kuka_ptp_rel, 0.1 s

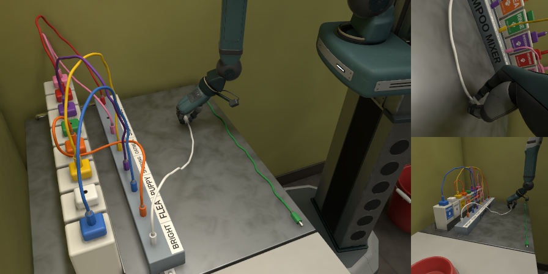R joints 9 59 120 -41 -36, 537 -84 15, 12 -38 -92, 95 32 -1, 4, tips 16 33 124, 16 58 126, 7 45 63. Torso joints 742. Base. Camera 636 862 726, -13 -76 -64, -99 16 1

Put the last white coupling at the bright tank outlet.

PTP_REL {A1 0.02, A2 -0.55, A3 0.38, A4 0.15, A5 -0.01}
GRIP(0.0)
SET_thumb({thumb_x 1.3, thumb_y 6.2, thumb_z -2.2})
SET_index({index_x 1.9, index_y -7.4, index_z -3.3})
SET_middle({middle_x 0.0, middle_y 0.0, middle_z 1.2})
